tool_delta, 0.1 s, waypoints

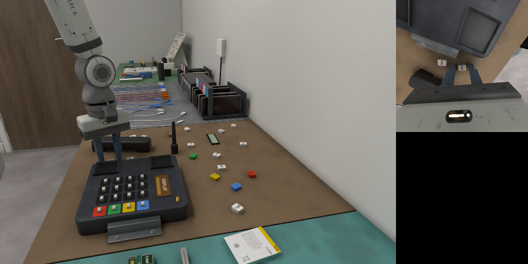R -229 320 566, 0 100 0, -79 0 -61, 32. Base. Camera 339, 0 40 92, 100 0 0

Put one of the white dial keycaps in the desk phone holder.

R500500504500500500500 B499500500
